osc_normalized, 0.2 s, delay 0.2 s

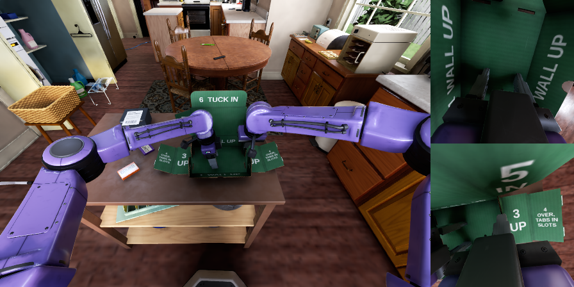R 593 -111 876, 38 3 -92, 7 -100 0, 0. L 552 19 817, 1 -21 -98, -100 -5 0, 56. Base. Head 2 46. Camera 125 3 1351, 70 2 -71, 3 -100 0

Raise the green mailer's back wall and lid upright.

[0.000, 0.000, 0.000, 0.000, 0.000, 0.000, 1.00, -0.025, 0.050, 0.283, 0.003, 0.004, -0.004, 0.56, -0.001, 0.000, -0.001, 0.000, 0.000]
